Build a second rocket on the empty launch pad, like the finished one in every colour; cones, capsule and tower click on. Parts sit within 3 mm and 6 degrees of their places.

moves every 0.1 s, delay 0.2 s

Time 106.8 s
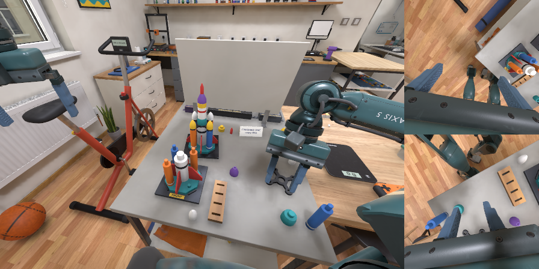C538 R550582305485595471410499544046e621540286 L412542321500600501595500530110e383508254

R551508484494481501500e510492464
R539507487495485500500
R526505492497490500500
R513502496
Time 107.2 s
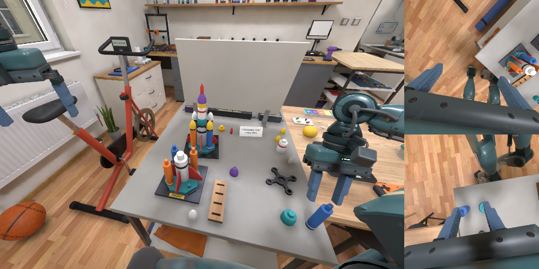C538 R573585297492591460401498515046e628535266 L412542321500600501595500530110e383508254

hold
hold
hold
hold
R502509504500500499500
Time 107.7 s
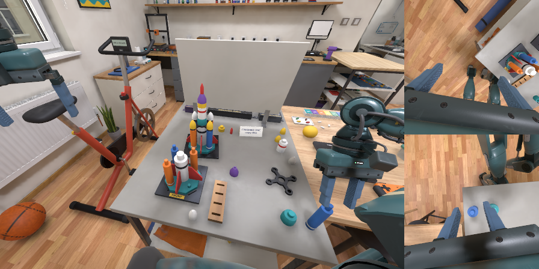C538 R578586296495590458400499509046e629534261 L412542320500600501595500530110e383508254

R503518506501500498500
R502524505
R500527502
R500525500
